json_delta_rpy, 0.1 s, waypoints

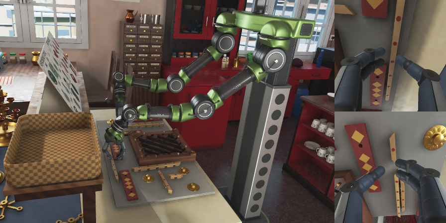R 681 -279 90, 0 0 -100, -2 -100 0, 19, tips 0 -18 145, 12 18 147, -12 17 147. L 773 111 62, -1 0 -100, 100 1 -1, 19, tips 0 19 145, 12 -17 147, -12 -18 146. Base. Camera 961 1331 808, -31 -87 -37, -95 31 8

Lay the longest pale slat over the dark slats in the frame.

{"right": {"position": {"x": 1.5, "y": -9.5, "z": -1.4}, "rotation": {"roll": -0.3, "pitch": -0.2, "yaw": 1.2}, "thumb": {"thumb_x": 0.0, "thumb_y": -0.1, "thumb_z": 0.0}, "index": {"index_x": 0.0, "index_y": -0.5, "index_z": -0.1}, "middle": {"middle_x": 0.0, "middle_y": -0.3, "middle_z": -0.1}}, "left": {"position": {"x": 8.7, "y": -3.4, "z": -5.4}, "rotation": {"roll": -0.3, "pitch": -0.6, "yaw": -0.1}, "thumb": {"thumb_x": 0.0, "thumb_y": -0.7, "thumb_z": -0.1}, "index": {"index_x": 0.0, "index_y": 0.1, "index_z": -0.1}, "middle": {"middle_x": 0.0, "middle_y": -0.1, "middle_z": 0.0}}, "base": {"forward": 0.6, "left": -0.3, "turn_left": 0.0}}
